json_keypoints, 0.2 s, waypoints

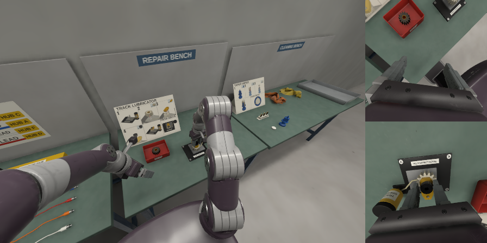R 451 -326 79, 0 0 -100, -10 100 0, 36. L 327 26 225, 19 -34 -92, -80 -59 6, 94. Base. Camera 18 -35 739, 68 -30 -67, -40 -92 0
{"right": {"points": [450.7, -326.3, 198.8, 453.4, -354.2, 78.9, 448.0, -298.6, 78.8]}, "left": {"points": [304.4, 67.0, 334.9, 281.5, -8.3, 227.9, 372.9, 59.5, 221.3]}, "base": [0.0, 0.0, 0.000]}

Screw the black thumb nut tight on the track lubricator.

{"right": {"points": [450.8, -326.5, 198.7, 466.0, -349.9, 78.7, 435.4, -303.1, 78.7]}}
